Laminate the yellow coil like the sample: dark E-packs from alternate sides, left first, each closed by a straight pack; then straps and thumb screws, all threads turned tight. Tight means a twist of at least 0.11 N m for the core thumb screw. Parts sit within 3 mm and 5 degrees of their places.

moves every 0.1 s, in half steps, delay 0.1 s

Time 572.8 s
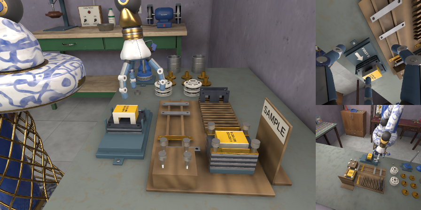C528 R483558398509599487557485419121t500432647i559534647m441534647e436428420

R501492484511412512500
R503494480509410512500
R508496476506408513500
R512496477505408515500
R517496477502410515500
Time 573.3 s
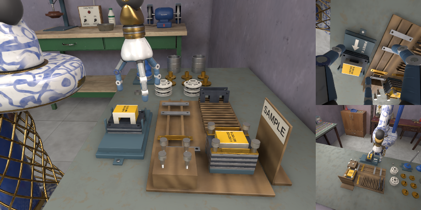C528 R484557394502600499598497482121t500432647i559534646m441534647e437427404

R520496479499410516500
R523496482496410514500
R528496482493410512500
R533496485491410511500e522518507
R535500489489414510500
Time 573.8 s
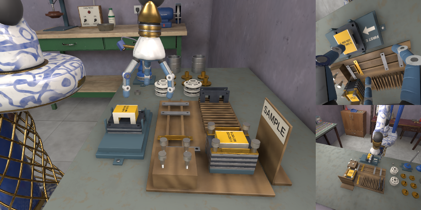C528 R491556388491599490571513570121t500432647i559534646m441534647e443432398

R545512495489420507500
R554526501488426504500
R558542505489440503500
R557548507493454500500
R543540506494470499500
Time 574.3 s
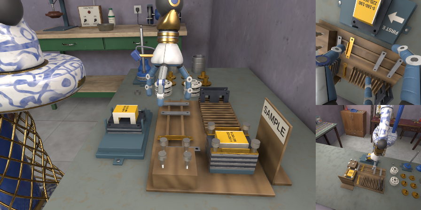C528 R504562387495597477519524595121t500432647i559534646m441534647e451439400

R526528504497482498500
R510514504
hold
hold
hold
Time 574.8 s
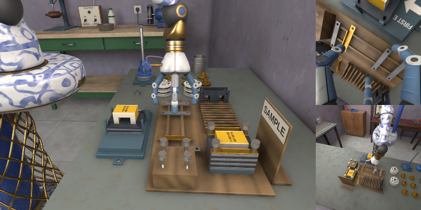C528 R509568388498597474507526596121t500432647i559534646m441534647e457445401

hold
R500512500
R502526501
R504538500
R504542500
R502534501
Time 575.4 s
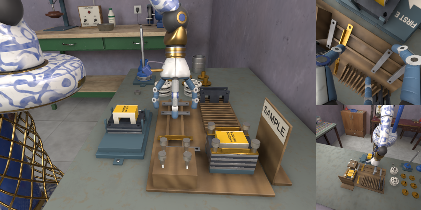C528 R510573388498597474508526596121t500432647i559534646m441534647e459449402

R499520502498500499500t500504499i497498500m502499499
R500510500t500509500i492495500m507497500
R500504500497502501500t500511500i490494500m510495500
R500500500t500503501i496497501m504498501
Rt500503500i493497501m507496501
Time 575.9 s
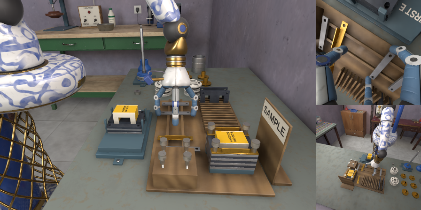C528 R510578388498596473508527596108t500440647i554531646m445532647e462453403

Rt500504500i489495501m510495501
Rt500505500i489495501
Rt500506500i487494500m512495500
Ri488496500
hold
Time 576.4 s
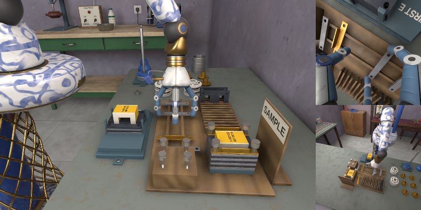C528 R510578388498596473508527596100t500446647i553527647m446528647e462453404

hold
hold
R500496500
R498490499
R493478493503498499500
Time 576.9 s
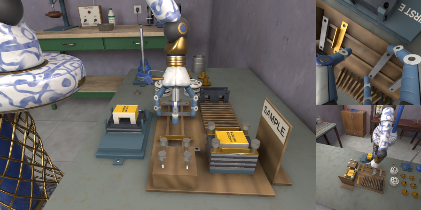C528 R510578388498596473508527596098t500448647i553526647m446527647e462453404

R487464487506498499500
R475448475512500500500
R466436467517498499500
R459430460520498498500
R453432454522498499500
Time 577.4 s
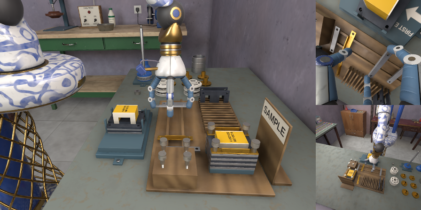C528 R505567383499598481507519598098t500448647i553526647m446527647e453442395

R446446447523496500500
R438462440526496500500
R435488438526498500500
R433510437523498500500
R435532438523498500500
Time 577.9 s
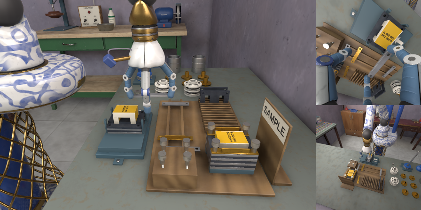C528 R489555370501600502504498600098t500448647i553526647m446527647e435432376

R441548444524498499500
R450554452522498499500
R459552460517498499500
R474538474512498500500
R482524484507500500500
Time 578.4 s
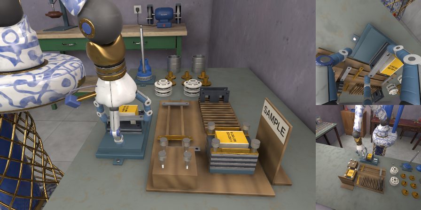C528 R474568356501597523502477597098t500448647i553526647m446527647e426441354

R491512492
hold
hold
hold
hold
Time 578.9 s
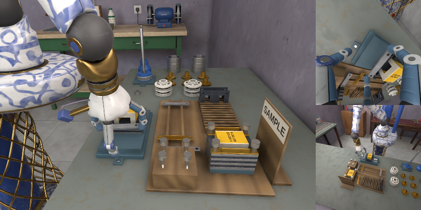C528 R471571354501597526502474597098t500448647i553526647m446527647e425444350

R500502507
R500506514
R499508516501502503500
R499506513
R502504508
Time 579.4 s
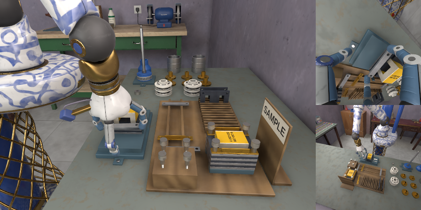C528 R471572356501597526503474597098t500448647i553526647m446527647e426444351

R505502503
R503500502500502500500
R501498503500504500500
R499498506500506500500
R499500506500508500500
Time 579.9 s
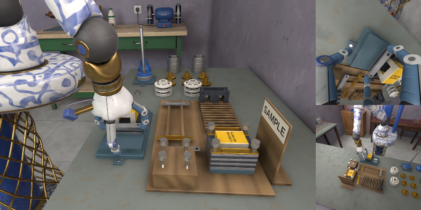C528 R472573358501597526505474597098t500448647i553526647m446527647e427444351

R498502503500506500500
R498504503
hold
hold
hold
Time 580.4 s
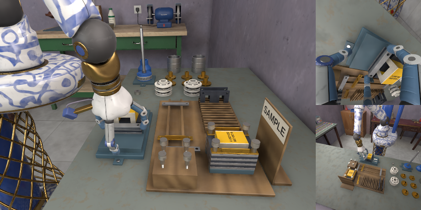C528 R471574359502597526509474596098t500448647i553526647m446527647e428444352

hold
hold
Rt500498500i490498501m510498501
Rt500493500i497502501m504501501
Rt500487500i504506500m498505500
Rt500486500i506507500m495506500
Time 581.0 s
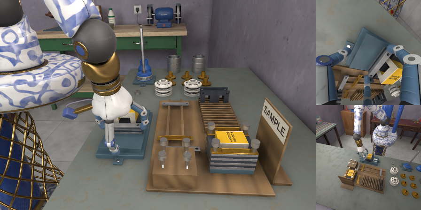C528 R471574359502597526509474596104t500442647i554526647m445528647e428444352

R500500500i506508499m495507499
Ri505508499m496507499
Ri503507499m497507499
Ri501505499
hold
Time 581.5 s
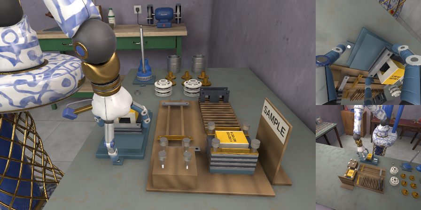C528 R471574359502597526509474596123t500432647i561536646m439535646e428444351

Ri498499500m501501500
Ri498497500m502500500
R499500497m502499500
R499500494i498497501
Ri498498501m503498501
R499500490i497499501
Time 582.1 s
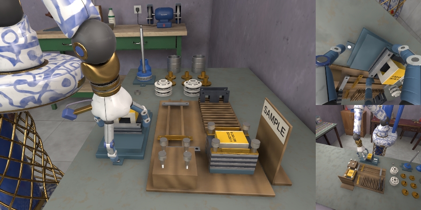C528 R471574358502597526509474596123t500432647i560534646m439537646e427444351

R499502483m504497501
R500502481t500504499i495497500m500499500
R500502486t500509500i491495500
R500502493t500510500i491495500
R500502500t500508500i496498500m499500500
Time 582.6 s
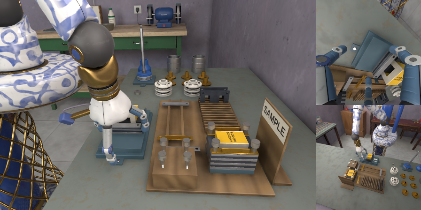C528 R471574354502597526509474596110t500439647i551530647m441535646e427445349

R500500504t500497500m503498500
R501500506t500498500i495497500m509495501
R500500504i498499500m504497500
R499500502t500503500m504497500
Rt500504500m503498500
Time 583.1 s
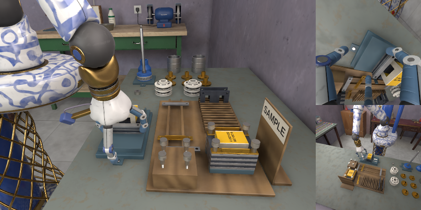C528 R471574355502597526509474596102t500440647i548528647m446531647e427445350

Rm504498500
Rm504498500
Ri497498500m503498500
R501500503i501500500m501499500
R502500508t500501500i498499500m503498500
R502500513i502501500m501500500
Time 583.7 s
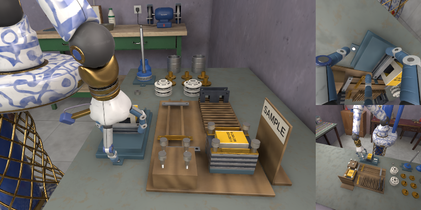C528 R471574355502597526509474596096t500443647i547527647m451528647e427445350

R500500514
R500500512
hold
hold
R499500497i501502500
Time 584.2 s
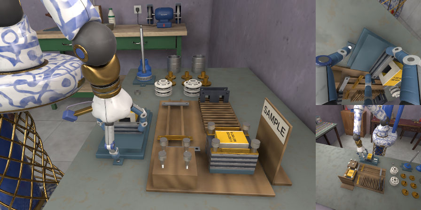C528 R471575358502597526509474596095t500444647i548527647m452527647e428445351

R498500492
R498500487
R500500488
hold
hold
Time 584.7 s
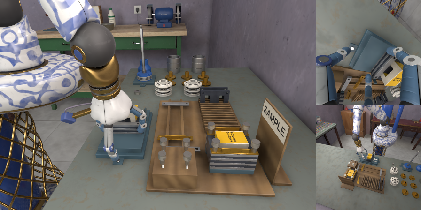C528 R471575356502597526509474596096t500444647i549528647m452528647e427445350

hold
R500484500t500494500i505503500m494503500
R500466500t500488500i510505500m490506500
R504448505498500499500t500488500i510506500m490506500
R514436511497500498500
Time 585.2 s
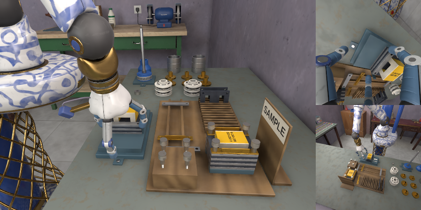C528 R472568356502597525509475596115t500434647i557533647m444533647e424441353

R534446521494500501500
R556464535492500502500
R573482545490500501500
R579492551487500502500m499500500
R582496554486500500500
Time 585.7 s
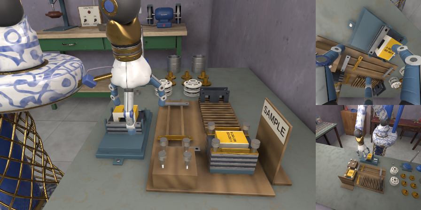C528 R485559364502598518509482598121t500431647i559535647m441534647e429436362

R582496554486500500500
R584494555487500502500
R582496554488500500500
R582496554487500499500
R582496554487500499500
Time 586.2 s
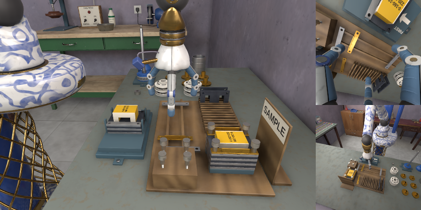C528 R511558380500600504509496600121t500431647i559535647m441534647e449442379

R584496555486500500500
R584496555486500500500
R584496555487498499500
R579496554487498499500
R575500549488500500500
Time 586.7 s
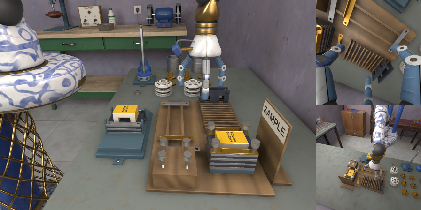C528 R534556395499600491508509599121t500431647i559535647m441534647e463455395

R569502545488500500500
R548504530
R525506516497500498500
hold
R503500502
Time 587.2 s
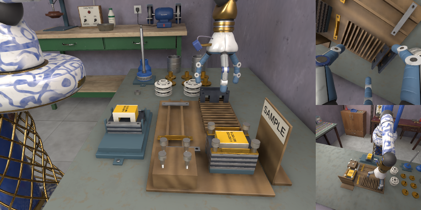C528 R545558402499599485508515598121t500431647i559535647m441534647e470468403

hold
hold
hold
R499510502493500500500
R499522502487500502500
R499534506483500501500
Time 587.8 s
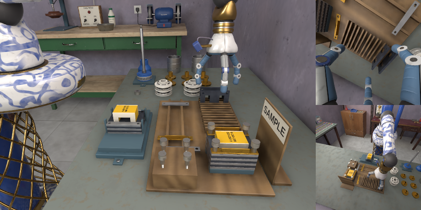C528 R545559402499598481508519598121t500431647i559535647m441534647e470468404

R499538506483500501500
R500532504487498502500
R501522503t500503500i498499500m502499500
R499512502498500499500t500509500i494496500m507496500
R501504503t500512500i491494500m510495500
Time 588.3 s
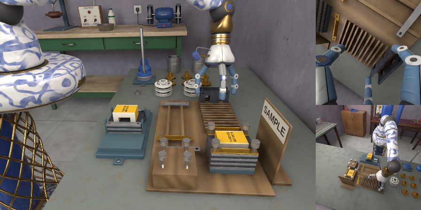C528 R545567403498596471507529595119t500433647i558534647m441534647e472475410

R501500503t500501500i498499500m502499500
R501500503t500500501i495497501m504498501
R500500504502500501500t500502500i490495501m508496501
Rt500506500i489495501m510495501
R499502502t500509499i487494500m512494500
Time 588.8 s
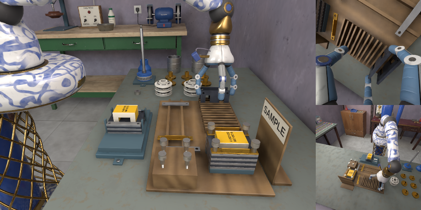C528 R545567404498596472507528596105t500442647i554529647m446529647e472476410

Rt500506500m512495500
hold
R500500500501500498500
hold
hold
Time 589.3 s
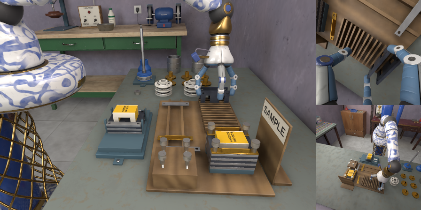C528 R545568404498596472508528596099t500447647i554527647m446526647e472475410

R502494501
R500486500
R495474497502500501500
R486464492504500500500
R473452483506498499500
